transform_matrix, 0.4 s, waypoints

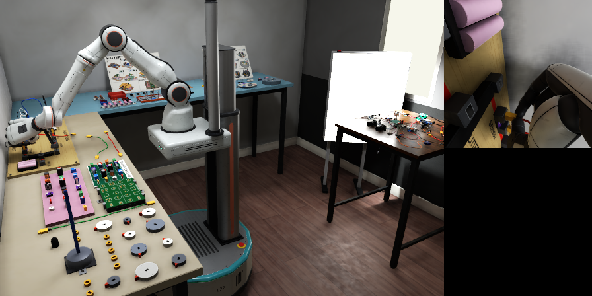R 737 -224 903, 4 -81 -59, 100 3 2, 0, tips 24 56 154, 26 79 157, 9 64 89, -14 60 80, -31 60 72. Base. Camera 606 1560 1516, -41 -82 -39, -89 45 -2
matrix: -0.003 0.999 0.037 0.737 0.586 0.032 -0.810 -0.224 -0.811 0.019 -0.585 0.903; gripper: 0.000; thumb: 0.024 0.056 0.154; index: 0.026 0.079 0.157; middle: 0.009 0.064 0.089; ring: -0.014 0.060 0.080; little: -0.031 0.060 0.072
base: 0.000 0.000 0.000

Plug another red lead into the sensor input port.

matrix: -0.009 0.999 0.032 0.736 0.587 0.032 -0.809 -0.224 -0.809 0.012 -0.587 0.899; thumb: 0.027 0.071 0.146; index: 0.029 0.063 0.148; middle: 0.009 0.064 0.090; ring: -0.015 0.061 0.081; little: -0.030 0.059 0.073
